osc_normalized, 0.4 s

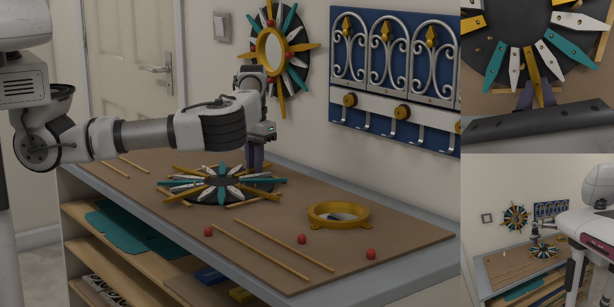R 754 95 31, 1 0 -100, -34 94 0, 18. Base. Camera 9 -1400 569, 40 87 -29, 91 -42 -3

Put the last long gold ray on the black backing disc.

[0.000, 0.000, 0.000, 0.000, 0.000, 0.000, 0.48, 0.000, 0.000, 0.000]
